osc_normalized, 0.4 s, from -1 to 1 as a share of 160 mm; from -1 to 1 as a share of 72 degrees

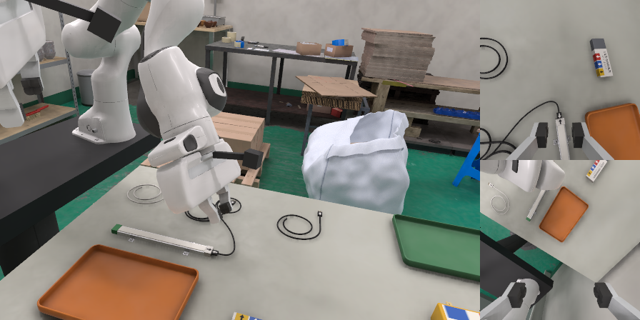R 522 -282 314, 3 8 -100, 64 -77 -4, 80. L 670 -90 90, 52 -18 -84, -5 -98 18, 28. Camera 842 -511 420, -29 85 -45, 93 35 6

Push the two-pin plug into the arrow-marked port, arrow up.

[0.000, 0.001, 0.000, 0.000, 0.000, 0.000, -1.00, -0.068, 0.105, 0.216, -0.114, 0.009, -0.070, 0.31]
